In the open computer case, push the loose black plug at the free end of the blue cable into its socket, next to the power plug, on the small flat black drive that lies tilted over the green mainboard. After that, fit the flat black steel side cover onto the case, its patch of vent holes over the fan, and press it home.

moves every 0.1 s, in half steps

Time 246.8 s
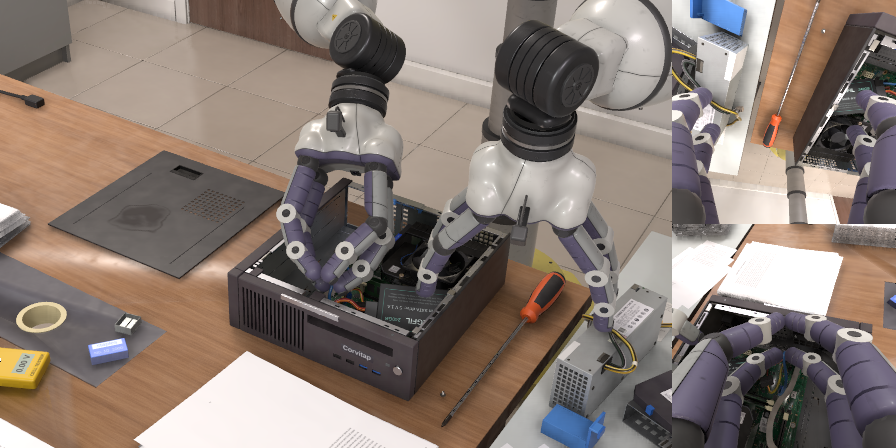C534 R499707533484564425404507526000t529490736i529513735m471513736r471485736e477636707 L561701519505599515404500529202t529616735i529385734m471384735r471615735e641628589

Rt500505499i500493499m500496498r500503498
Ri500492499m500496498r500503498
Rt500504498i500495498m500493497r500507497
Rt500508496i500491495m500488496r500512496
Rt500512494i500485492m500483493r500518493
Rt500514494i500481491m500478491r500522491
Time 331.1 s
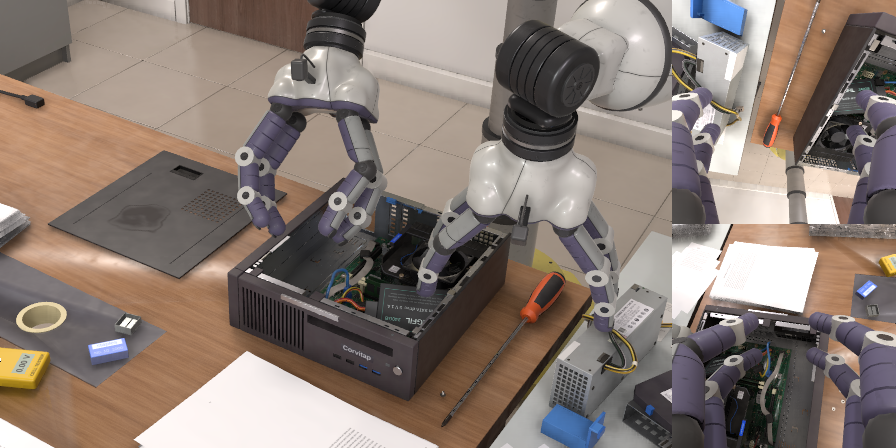C534 R489692543485576436407512536070t529452735i529548735m471548735r471452735e471623710 L562701519504599515404500529202t529616735i529385734m471384735r471615735e641629589

R468506540528510477500
R468508540529510478500
R471512534526510481500
R478516526520510483500
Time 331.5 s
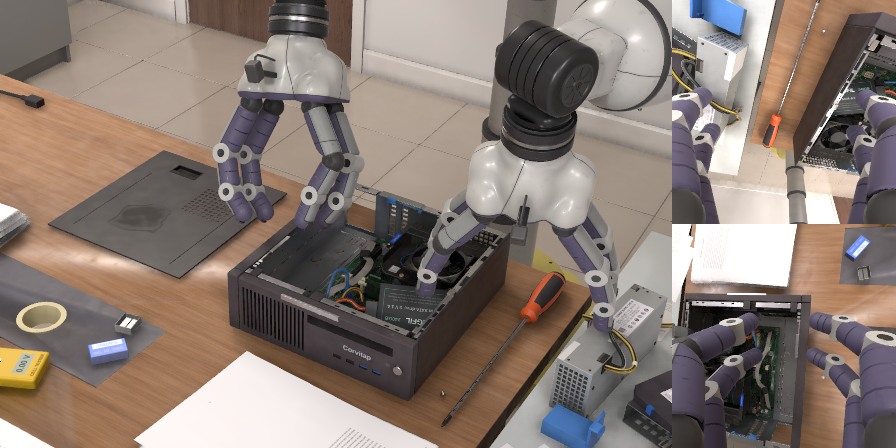C534 R483694551495588453413519545070t529452735i529548735m471548735r471452735e473623708 L561701519504599515404500529202t529616735i529385734m471384735r471615735e641629589

R480524522517508489500
R480528517514506491500
R486532509509504495500
R490534503
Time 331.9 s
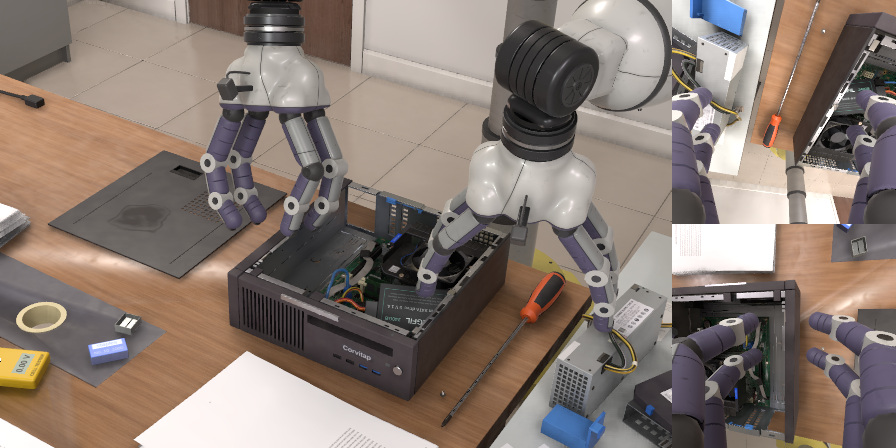C534 R479700555500592461416521550070t529452735i529548735m471548735r471452735e478624706 L562701519505599515404500529202t529616735i529385734m471384735r471615735e641629589

R494536499501502502500
R496536495
R499532493
R499530493
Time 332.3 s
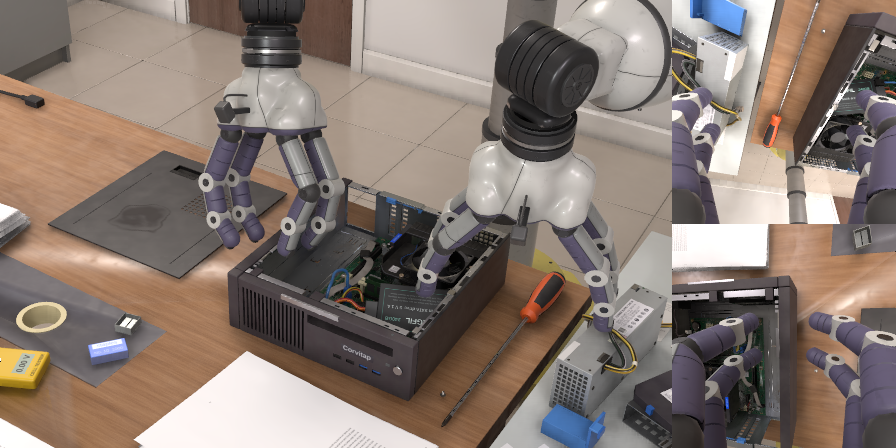C534 R479707555500593462417521551070t529452735i529548735m471548735r471452735e481628705 L561701519505599515404500529202t529616735i529385734m471384735r471615735e641629589

R501528494
R502524493
R501514494
hold
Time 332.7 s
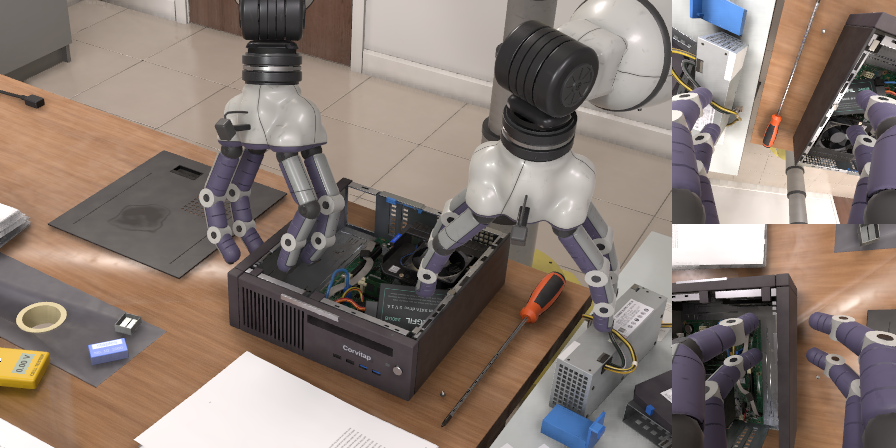C534 R479713554500593462417521551070t529452735i529548735m471548735r471452735e485631703 L561701519505599515404500529202t529616735i529385734m471384735r471615735e641629589

hold
hold
hold
Rt500505500i500495500m500494500r500505500 L475504511
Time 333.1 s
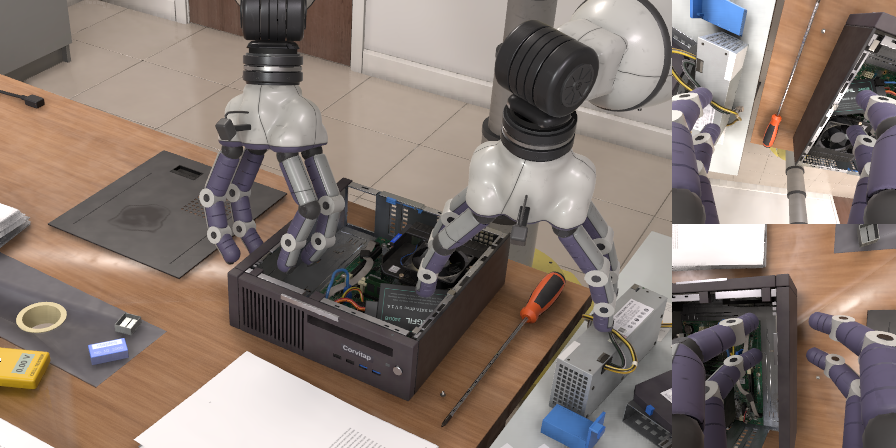C534 R479712554500592462417521551070t529452735i529548735m471548735r471452735e484631703 L561701519505599515404500529202t529616735i529385734m471384735r471615735e641629589

L448508522
Rt500505500i500495500m500494500r500505500 L437510527
Rt500505500i500495500m500495500r500505500 L442512525
Rt500505500i500495500m500495500r500505500 L449516519
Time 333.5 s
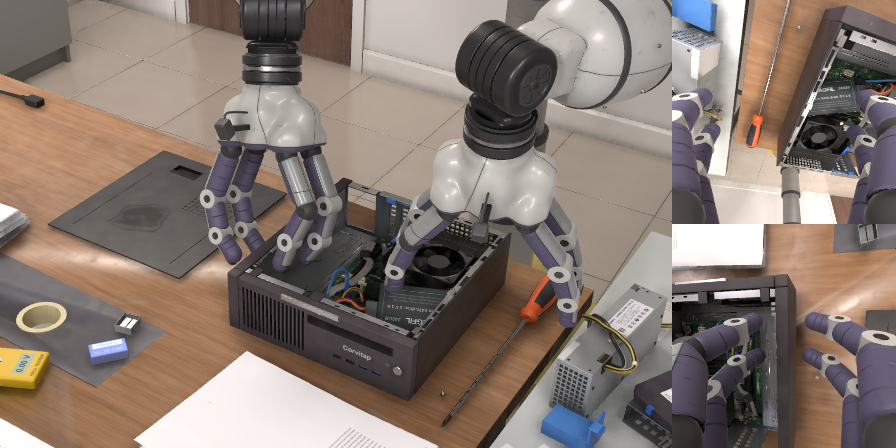C534 R479712554499593462417521551058t529459735i529542735m471541735r471458735e484631703 L550703524505599516404500529202t529616735i529385734m471384735r471615735e631629592

Rt500505500i500495500m500495500r500505500 L453520516
R500500500t500505500i500495500m500495500r500505500 L461524512
Rt500505500i500495500m500495500r500505500 L468526508
Rt500505500i500495500m500495500r500505500 L475526505
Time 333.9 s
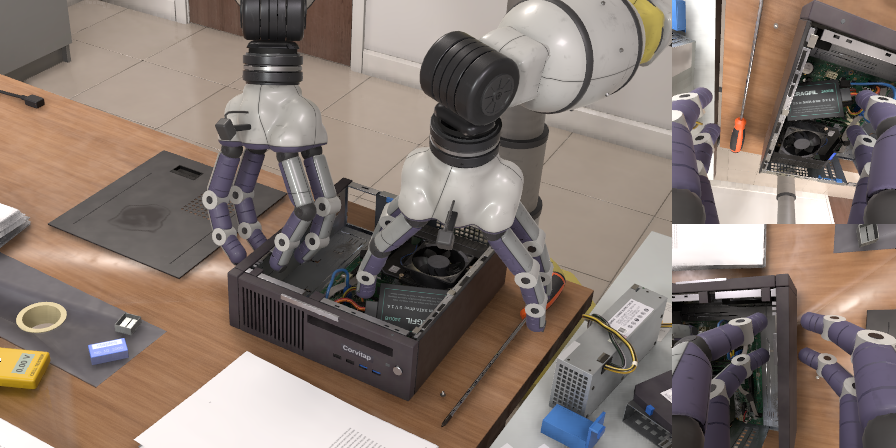C534 R479712554499593462417520551044t529466735i529536735m471535735r471465735e484631703 L541708527505599516404500529202t529616735i529385734m471384735r471615735e621629596

Rt500505500i500495500m500495500r500505500 L483526501
Rt500505500i500495500m500495500r500505500 L487526500
Rt500505500i500495500m500495500r500505500 L492524499
Rt500505500i500495500m500495500r500505500 L493522501
